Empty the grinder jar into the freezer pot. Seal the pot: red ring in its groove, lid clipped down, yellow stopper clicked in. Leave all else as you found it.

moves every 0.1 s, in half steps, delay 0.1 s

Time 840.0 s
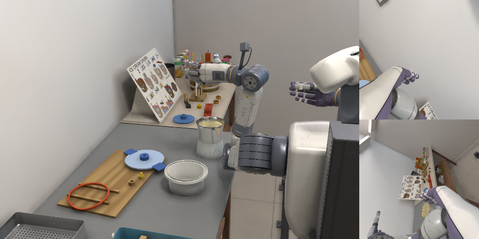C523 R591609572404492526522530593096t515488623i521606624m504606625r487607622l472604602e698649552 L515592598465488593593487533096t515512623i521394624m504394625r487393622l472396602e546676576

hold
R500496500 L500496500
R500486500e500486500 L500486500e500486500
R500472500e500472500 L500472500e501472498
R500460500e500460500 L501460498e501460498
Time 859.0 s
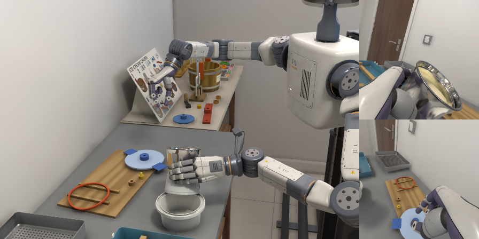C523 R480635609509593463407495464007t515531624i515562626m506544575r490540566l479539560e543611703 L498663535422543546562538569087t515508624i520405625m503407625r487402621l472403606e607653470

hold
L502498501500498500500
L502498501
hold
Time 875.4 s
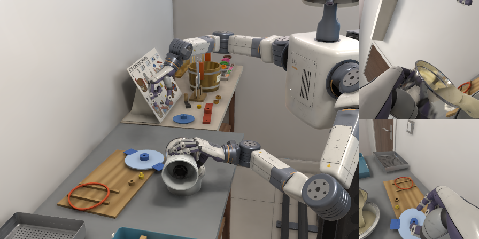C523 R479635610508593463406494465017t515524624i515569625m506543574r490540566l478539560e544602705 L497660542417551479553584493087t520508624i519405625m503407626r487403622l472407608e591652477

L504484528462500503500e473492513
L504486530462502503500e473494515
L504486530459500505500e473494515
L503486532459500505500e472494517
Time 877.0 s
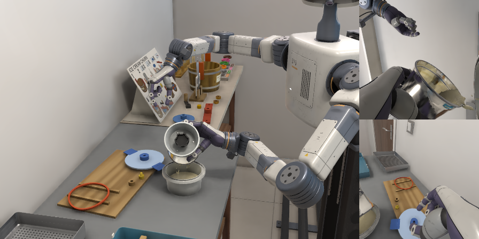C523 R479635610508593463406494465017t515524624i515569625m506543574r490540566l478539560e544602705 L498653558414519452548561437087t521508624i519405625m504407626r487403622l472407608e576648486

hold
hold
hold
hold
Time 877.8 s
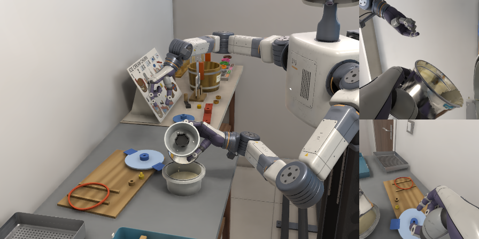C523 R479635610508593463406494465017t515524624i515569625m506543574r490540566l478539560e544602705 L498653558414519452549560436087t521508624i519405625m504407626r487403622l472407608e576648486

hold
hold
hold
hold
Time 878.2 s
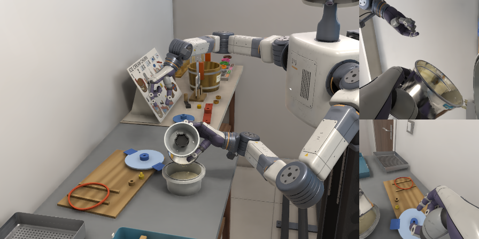C523 R479635610508593463406494465017t515524624i515569625m506543574r490540566l478539560e544602705 L498653558414519452549560436087t521508624i519405625m504407626r487403622l472407608e576648486

hold
hold
hold
hold
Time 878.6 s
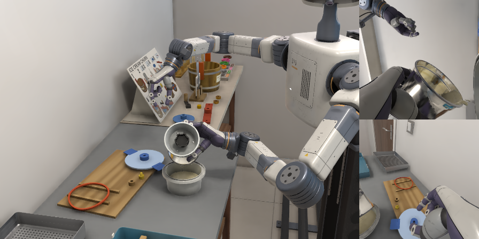C523 R479635610508593463406494465017t515524624i515569625m506543574r490540566l478539560e544602705 L498653558414519452549560436087t521508624i519405625m504407626r487403622l472407608e577648486

hold
hold
hold
hold
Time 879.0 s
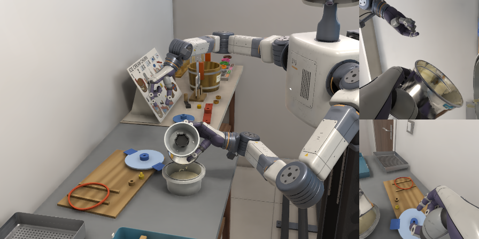C523 R479635610508593463406494465017t515524624i515569625m506543574r490540566l478539560e544602705 L498653558414519452549560436087t521508624i519405625m504407626r487403622l472407608e577648486

hold
hold
hold
hold
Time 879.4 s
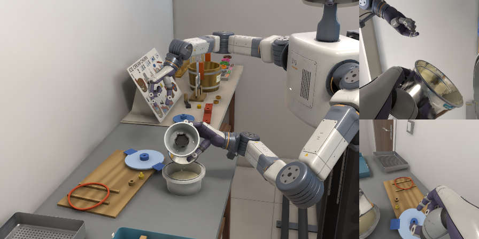C523 R479635610508593463406494465017t515524624i515569625m506543574r490540566l478539560e544602705 L498653558414519452549560436087t521508624i519405625m504407626r487403622l472407608e577648486

hold
hold
hold
hold
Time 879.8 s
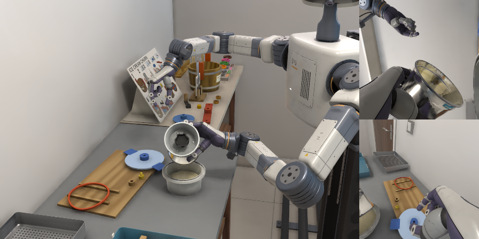C523 R479635610508593463406494465017t515524624i515569625m506543574r490540566l478539560e544602705 L498653558414519452549560436087t521508624i519405625m504407626r487403622l472407608e577648486

hold
hold
hold
hold
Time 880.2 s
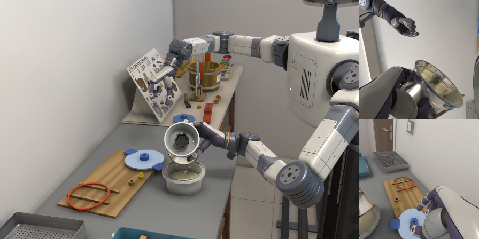C523 R479635610508593463406494465017t515524624i515569625m506543574r490540566l478539560e544602705 L498653558414519452549560436087t521508624i519405625m504407626r487403622l472407608e577648486

hold
hold
hold
hold
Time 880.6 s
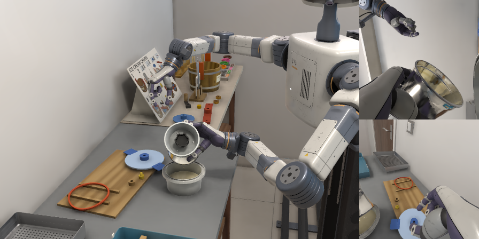C523 R479635610508593463406494465017t515524624i515569625m506543574r490540566l478539560e544602705 L498653558414519452549560436087t521508624i519405625m504407626r487403622l472407608e577648486

hold
hold
hold
hold
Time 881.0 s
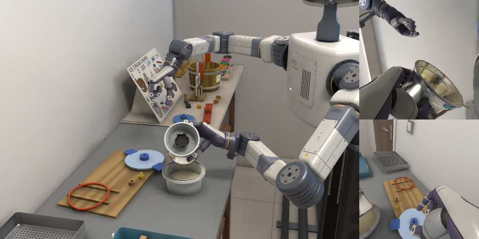C523 R479635610508593463406494465017t515524624i515569625m506543574r490540566l478539560e544602705 L498653558414519452549560436087t521508624i519405625m504407626r487403622l472407608e577648486

hold
hold
hold
hold
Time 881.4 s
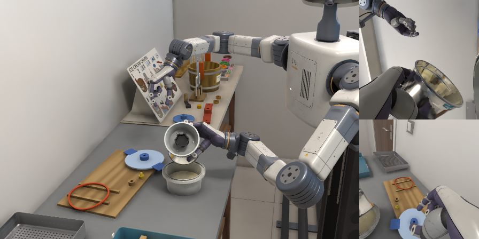C523 R479635610508593463406494465017t515524624i515569625m506543574r490540566l478539560e544602705 L498653558414519452549560436087t521508624i519405625m504407626r487403622l472407608e577648486

hold
hold
hold
hold
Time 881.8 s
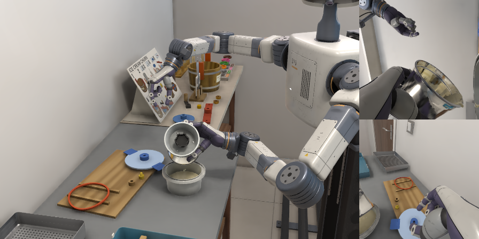C523 R479635610508593463406494465017t515524624i515569625m506543574r490540566l478539560e544602705 L498653558414519452549560436087t521508624i519405625m504407626r487403622l472407608e577648486

hold
hold
hold
hold
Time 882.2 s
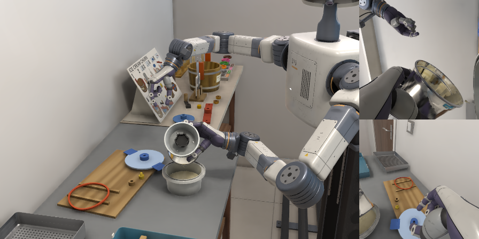C523 R479635610508593463406494465017t515524624i515569625m506543574r490540566l478539560e544602705 L498653558414519452549560436087t521508624i519405625m504407626r487403622l472407608e577648486

hold
hold
hold
hold
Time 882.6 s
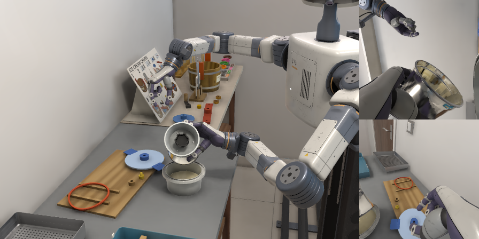C523 R479635610508593463406494465017t515524624i515569625m506543574r490540566l478539560e544602705 L498653558414519452549560436087t521508624i519405625m504407626r487403622l472407608e577648486

hold
hold
hold
hold
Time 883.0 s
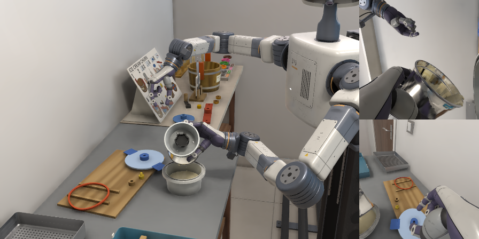C523 R479635610508593463406494465017t515524624i515569625m506543574r490540566l478539560e544602705 L498653558414519452549560436087t521508624i519405625m504407626r487403622l472407608e577648486

hold
hold
hold
hold
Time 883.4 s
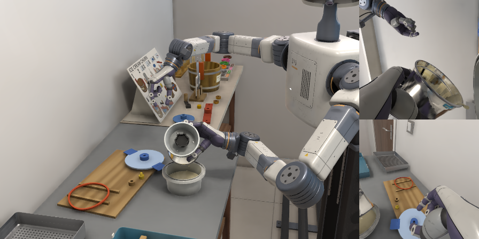C523 R479635610508593463406494465017t515524624i515569625m506543574r490540566l478539560e544602705 L498653558414519452549560436087t521508624i519405625m504407626r487403622l472407608e577648486

hold
hold
hold
hold
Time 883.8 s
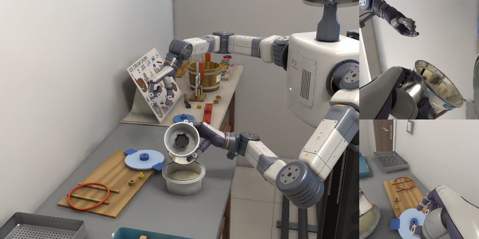C523 R479635610508593463406494465017t515524624i515569625m506543574r490540566l478539560e544602705 L498653558414519452549560436087t521508624i519405625m504407626r487403622l472407608e577648486

hold
hold
hold
hold
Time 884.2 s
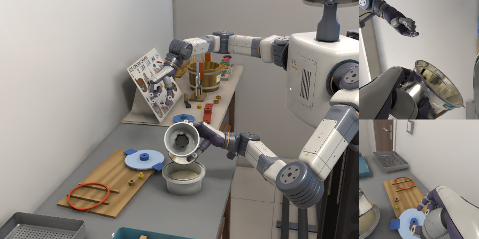C523 R479635610508593463406494465017t515524624i515569625m506543574r490540566l478539560e544602705 L498653558414519452549560436087t521508624i519405625m504407626r487403622l472407608e577648486

hold
hold
hold
hold
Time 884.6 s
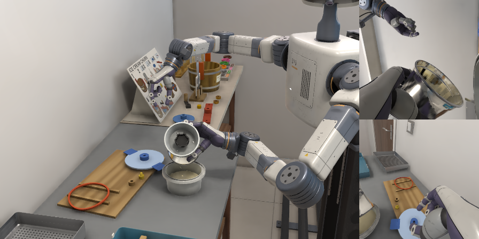C523 R479635610508593463406494465017t515524624i515569625m506543574r490540566l478539560e544602705 L498653558414519452549560436087t521508624i519405625m504407626r487403622l472407608e577648486

hold
hold
L500498492511500499500
L499500481523500498500
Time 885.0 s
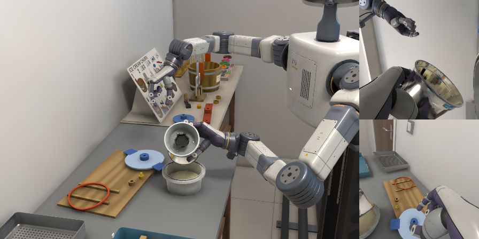C523 R479635610508593463406494465017t515524624i515569625m506543574r490540566l478539560e544602705 L498653558414519452549560437087t521508624i519405625m504407626r487403622l472407608e577648486

L498502470534500497500
L497502468537500496500
L499504468538500497500e521500479
L498502470538500497500
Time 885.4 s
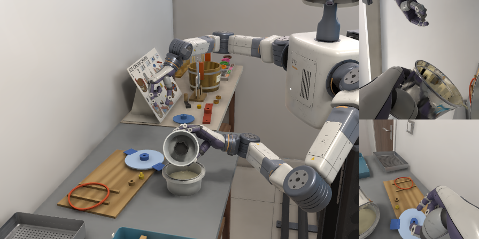C523 R479635610508593463406494465017t515524624i515569625m506543574r490540566l478539560e544602705 L498654552415532458550573453087t521508624i519405625m504407626r487403622l472407608e581650483

L499500468540500497500
L499500468540500497500
L500500471538500497500
L497498474538500497500e520498483
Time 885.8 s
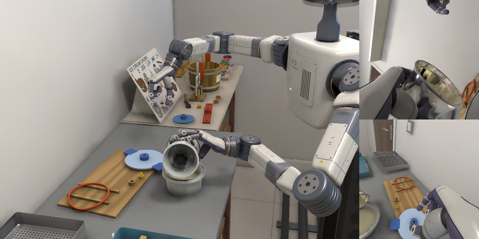C523 R479635610508593463406494465017t515524624i515569625m506543574r490540566l478539560e544603705 L497655546416544470552582476087t521508624i519405625m504407626r487403622l472407608e586650479

L499496475538500497500e520496483
L498492477538500497500e519498485
L498490477538500497500e519500485
L500488479538500497500e517498486
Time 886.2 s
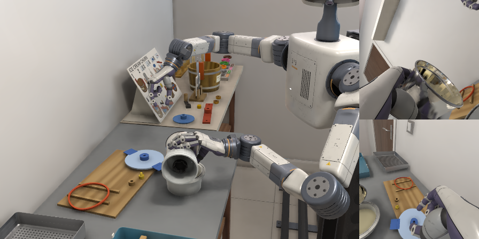C523 R479635610508593463406494465017t515524624i515569625m506543574r490540566l478539560e544602705 L497655541417553484554584500087t521508624i519405625m504407626r487403622l472407608e590650476

L499484481538500497500
L500480485538500497500
L502480492539502495500
L506482502537504494500
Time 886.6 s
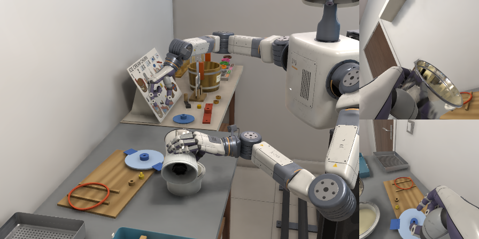C523 R479635610508593463406494465017t515524624i515569625m506543574r490540566l478539560e544603705 L497652538418558501556579524087t521508624i519405625m503407626r487403622l472407608e594650473

L510484515536506492500e503498497
L514486531534510489500
L518490551533516487500
L524494567531520486500
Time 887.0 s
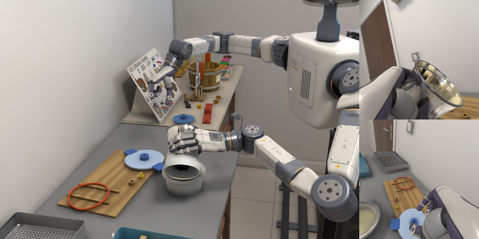C523 R479635610508593463406494465017t515524624i515569625m506543574r490540566l478539560e544602705 L499650543423560521563567540087t521508624i519405625m503407626r487403622l472407608e595650473

L526496576531520486500e486512519
L526496576529520486500e484510520
L525498578530522484500e483512522
L525498578530522484500e485514523
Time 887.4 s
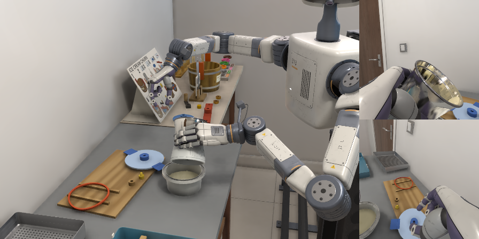C523 R479635610508593463406494465017t515524624i515569625m506543574r490540566l478539560e544602705 L504649560434560545575550543087t520508624i519405625m503407626r487403622l472407608e593652476

L525498578529522486500e486514525
L525498578529522486500e486514527
L525500578529522486500e487516530
L525504580529522486500e489518532
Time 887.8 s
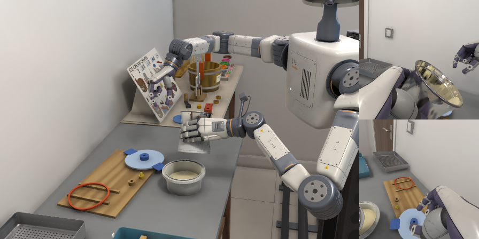C523 R479635610508593463406494465017t515524624i515569625m506543574r490540566l478539560e544602705 L510649577449555567586533539087t520508624i519405625m503407626r487403622l472407608e590656482

L527510585529522486500
L528518589527522485500
L530530592527520485500
L531542594525518486500e510538557
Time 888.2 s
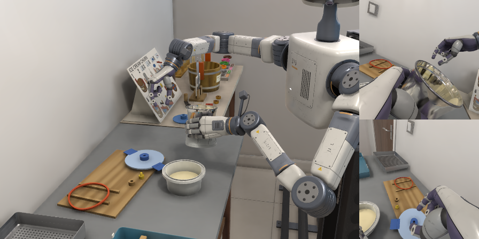C523 R479635610508593463406494465017t515524624i515569625m506543574r490540566l478539560e544602705 L516652596466543584594516530087t520508624i519405625m503407626r487403622l472407608e588661490

L530554590520514489500e516540559
L529560587517514490500e522540561
L527566581517512492500e530540563
L523564571514510494500e531534557
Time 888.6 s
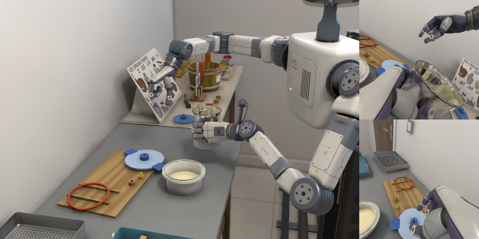C523 R479635610508593463406494465017t515524624i515569625m506543574r490540566l478539560e544603705 L522663616479532592598504521087t520508624i519405625m503407626r487403622l472406608e591669503

L518562553510506495500e530526546
L511556532505504497500e528520533
L508550517502502499500e525514522
L505540510502502499500
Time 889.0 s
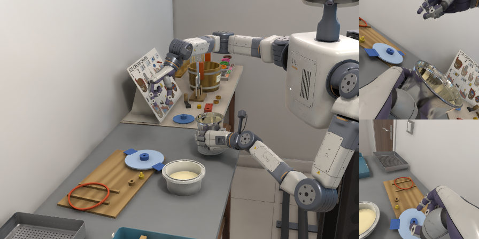C523 R479635610508593463406494465017t515524624i515569625m506543574r490540566l478539560e544602705 L525676626484527595599500516087t520508624i519405625m503407626r487403622l472406608e598675513

L503522505
hold
hold
hold
